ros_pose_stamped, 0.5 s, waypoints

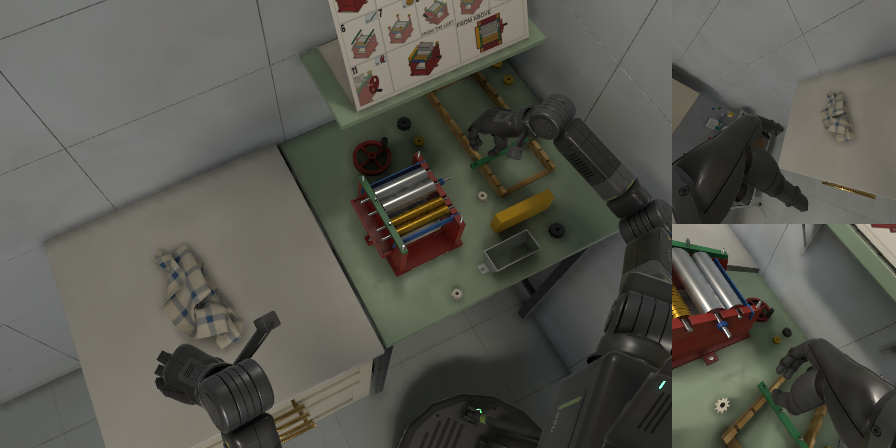R 372 -598 125, -1 2 -100, 98 -20 -1, 22, tips 15 28 124, 24 65 125, 6 65 125, -10 41 66, -21 39 59. L 595 152 387, 0 0 -100, -100 0 0, 96, tips 15 12 123, 21 -106 124, 4 -106 125, -13 -107 122, -28 -104 102. Base. Camera 310 200 1329, 22 -36 -91, -89 -45 -3
right_pose: {position: {x: 0.3719, y: -0.5985, z: 0.1252}, orientation: {x: -0.773, y: -0.634, z: -0.002, w: 0.008}}
right_gripper: {position: 0.0221}
right_thumb: {thumb_x: 0.0149, thumb_y: 0.0283, thumb_z: 0.1245}
right_index: {index_x: 0.0236, index_y: 0.0653, index_z: 0.1252}
right_middle: {middle_x: 0.0060, middle_y: 0.0655, middle_z: 0.1248}
right_ring: {ring_x: -0.0098, ring_y: 0.0405, ring_z: 0.0659}
right_little: {little_x: -0.0215, little_y: 0.0389, little_z: 0.0593}
left_pose: {position: {x: 0.5954, y: 0.1515, z: 0.3873}, orientation: {x: 0.707, y: -0.707, z: -0.001, w: 0.000}}
left_gripper: {position: 0.0960}
left_thumb: {thumb_x: 0.0150, thumb_y: 0.0120, thumb_z: 0.1231}
left_index: {index_x: 0.0211, index_y: -0.1057, index_z: 0.1242}
left_middle: {middle_x: 0.0040, middle_y: -0.1062, middle_z: 0.1253}
left_ring: {ring_x: -0.0126, ring_y: -0.1069, ring_z: 0.1215}
left_little: {little_x: -0.0281, little_y: -0.1044, little_z: 0.1022}
base: {forward: 0.0000, left: 0.0000, turn_left: 0.000}

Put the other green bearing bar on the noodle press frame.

right_pose: {position: {x: 0.3253, y: -0.6817, z: 0.0675}, orientation: {x: -0.884, y: -0.467, z: 0.005, w: 0.000}}
right_gripper: {position: 0.0219}
right_thumb: {thumb_x: 0.0151, thumb_y: 0.0285, thumb_z: 0.1244}
right_index: {index_x: 0.0231, index_y: 0.0649, index_z: 0.1252}
right_ring: {ring_x: -0.0099, ring_y: 0.0406, ring_z: 0.0654}
right_little: {little_x: -0.0213, little_y: 0.0389, little_z: 0.0594}
left_pose: {position: {x: 0.5953, y: 0.1517, z: 0.3874}, orientation: {x: 0.707, y: -0.707, z: -0.001, w: 0.000}}
